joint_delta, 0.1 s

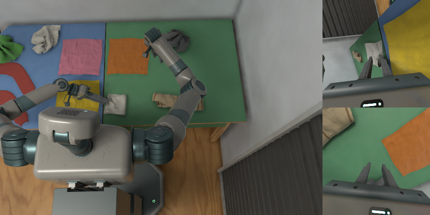R joints 48 26 -48 82 42 -99 -99, 687 -249 923, 10 -10 -99, 71 71 0, 43. L joints 33 42 -69 97 102 -48 -166, 450 61 857, -14 -80 -58, 10 58 -81, 28. Torso joints 875. Base. Camera -133 -239 2357, 34 -1 -94, -2 -100 1

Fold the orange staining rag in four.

L501525514511520484489504 B500500500
